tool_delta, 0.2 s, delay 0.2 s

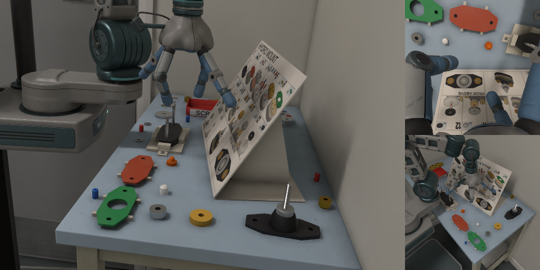R -23 240 825, 0 100 0, 66 0 75, 71, tips 0 -43 158, 124 0 138, 0 47 158, -124 0 138. Base. Camera 430, 3 37 93, 100 -7 0

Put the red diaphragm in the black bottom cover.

R521482540501500533480t500508500i500500500m500487500r500500500 B500500500
